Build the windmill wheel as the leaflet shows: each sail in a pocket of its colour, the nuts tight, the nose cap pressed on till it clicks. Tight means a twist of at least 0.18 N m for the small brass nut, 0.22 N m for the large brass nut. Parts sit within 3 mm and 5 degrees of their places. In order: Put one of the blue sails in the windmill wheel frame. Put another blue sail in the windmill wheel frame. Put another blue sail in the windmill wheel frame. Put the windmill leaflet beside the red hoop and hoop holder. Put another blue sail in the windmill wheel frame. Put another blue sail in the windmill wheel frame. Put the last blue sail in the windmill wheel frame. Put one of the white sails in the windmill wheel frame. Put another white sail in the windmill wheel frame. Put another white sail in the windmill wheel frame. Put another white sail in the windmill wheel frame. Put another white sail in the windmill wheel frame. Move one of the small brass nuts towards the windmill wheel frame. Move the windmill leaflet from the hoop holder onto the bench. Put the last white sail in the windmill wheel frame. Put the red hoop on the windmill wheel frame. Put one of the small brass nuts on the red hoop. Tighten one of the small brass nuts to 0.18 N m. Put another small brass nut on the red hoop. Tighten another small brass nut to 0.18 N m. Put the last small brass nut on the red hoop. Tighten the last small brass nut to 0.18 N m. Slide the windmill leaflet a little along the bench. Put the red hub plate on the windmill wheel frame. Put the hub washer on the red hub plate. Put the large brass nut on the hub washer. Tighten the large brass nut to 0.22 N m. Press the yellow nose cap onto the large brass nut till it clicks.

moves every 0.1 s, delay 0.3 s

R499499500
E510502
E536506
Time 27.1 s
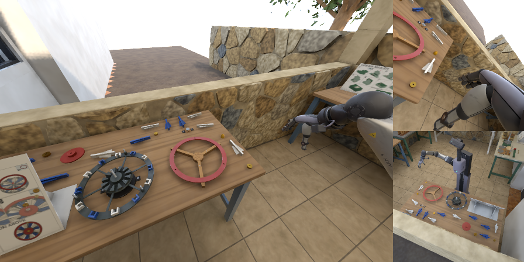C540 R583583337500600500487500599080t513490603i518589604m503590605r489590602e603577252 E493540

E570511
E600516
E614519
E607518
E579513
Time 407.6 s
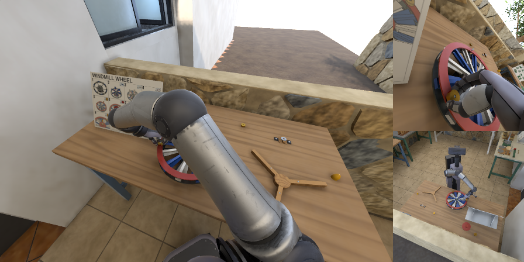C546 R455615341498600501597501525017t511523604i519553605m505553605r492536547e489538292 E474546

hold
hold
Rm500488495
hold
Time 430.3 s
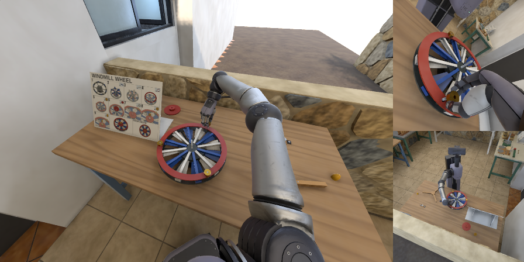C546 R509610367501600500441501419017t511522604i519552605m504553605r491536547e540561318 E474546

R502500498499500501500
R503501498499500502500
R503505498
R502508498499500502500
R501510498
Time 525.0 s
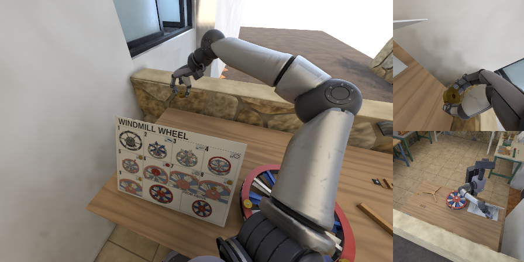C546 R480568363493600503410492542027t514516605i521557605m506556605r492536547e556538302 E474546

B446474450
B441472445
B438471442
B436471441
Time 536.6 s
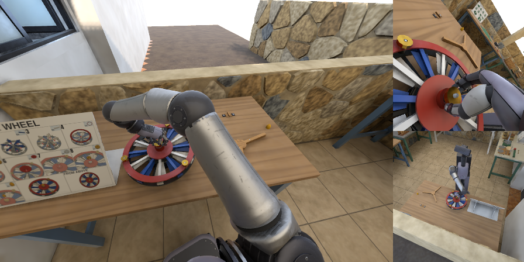C546 R455610336500600500600500495027t511518604i520558605m506558605r491536547e493542300 E474546

hold
hold
Rt503512498i498494499m500496499e498498497
R501499500500501500500t501503500i500498500m500499500
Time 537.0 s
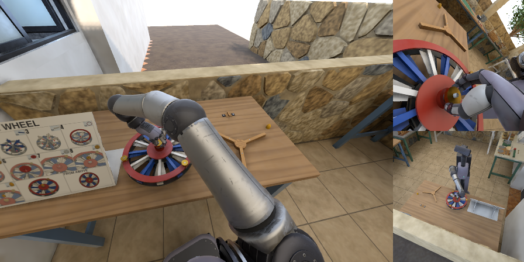C546 R455610336500600500595500467027t512519604i521558605m506558605r491536547e490547300 E474546

Rt500499500i500501500m500501500
R500499500500497500500t500498500i500502500m500502500e495497494
R500499500500478500500t500497500i500504500m500504500e497486488
R500499500501457500500t501495500i500506500m500506500r500500501
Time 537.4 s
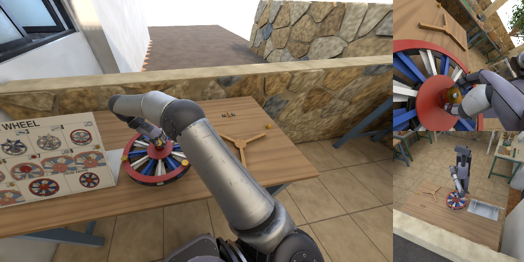C546 R455610336500600500594500467029t511517605i521559606m506559605r491536547e489547300 E474546

R500499499501440500500i500506500m500507500r500499504e510464481
R500499499500433500500t501498500m500504500r501498505
R500499499500431500500r501498506
R500499499500431500500e531464487
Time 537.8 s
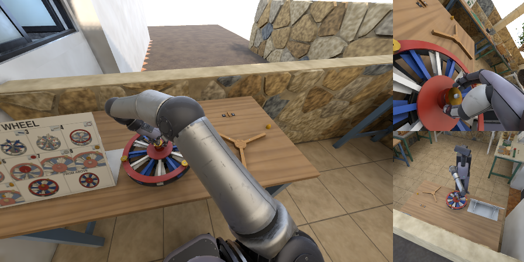C546 R455610336500600500600500503040t512512605i521565606m506565606r491536548e489541295 E474546

R500498499500432500500r500500503
R499498498500432500500r500500502e543473497
R499499498500432500500
R499500498500431500500e551485507
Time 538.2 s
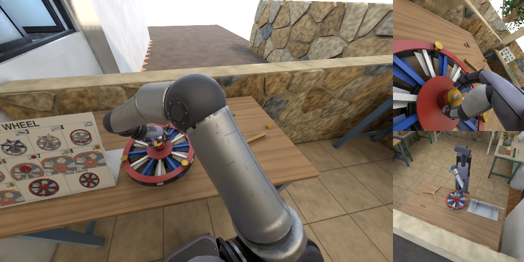C546 R455610337500600500568500573042t512512605i520566606m506567606r492534554e498528290 E474546

R499500498500431500500
R500499498500432500500
R500499498500434501500e558511523
R500499499500437501500
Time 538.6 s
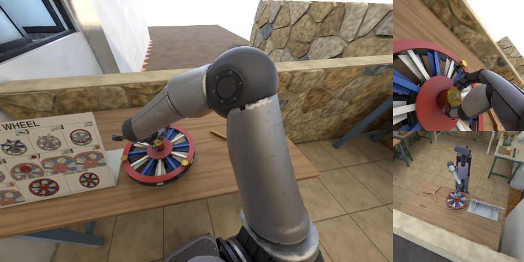C546 R455610336500600500497500600042t512512605i520566606m506567606r492534555e514523291 E474546

R500500500500441501500
R499500500500445501500e552546536
R499499500501448501500
R499499501501448501500
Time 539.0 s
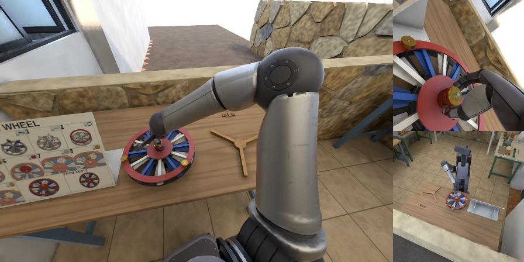C546 R455610336501600499431501572042t512512605i520566606m506567606r492534555e532527299 E474546

R500499501501446500500
R500499500500442500500
R500499499500438500500
R500499499500434501500
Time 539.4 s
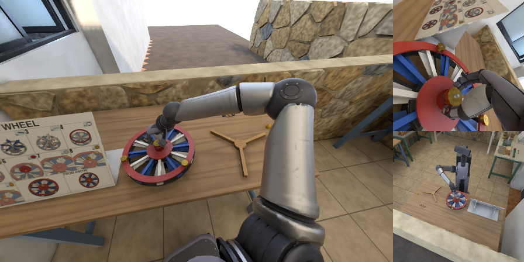C546 R454610336501600500402501521042t512512605i520566606m506567606r492534555e545546311 E474546

R500500498500431501500e461532516
R499500498500430501500
R499500498499430501500
R499499498499442501500
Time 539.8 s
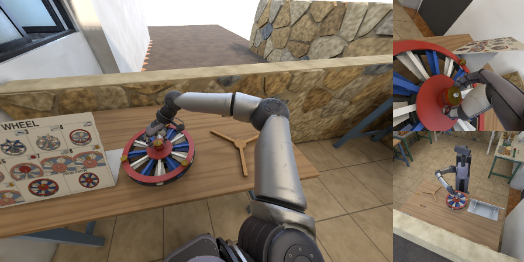C546 R455609336501600500408501461042t512512605i520566606m506567606r492534555e542557316 E474546

R499499498500463500500
R500499498
hold
hold
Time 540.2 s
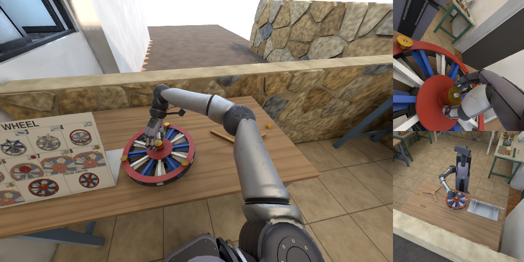C546 R455610336500600499462499408042t512512605i520566606m506567606r492534555e523564319 E474546

R500499499500500500500
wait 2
Rt500504500i500495500m500495500
Rt500505500i500494500
Rt500505500i500494500m500494500
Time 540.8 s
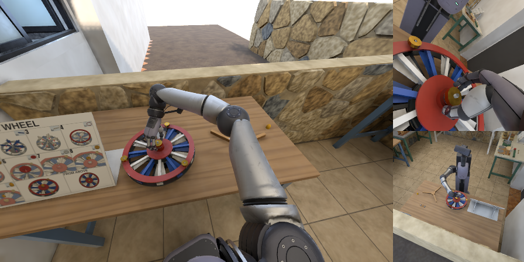C546 R455610336500600500466500406042t512512605i520566606m506567606r492534555e521564319 E474546

Rt500505500i500493500m500494500
Rt500505500i500493500m500494500
Rt500501499i499498499m500499499
Rt501508498i499496498m500497498r500500499
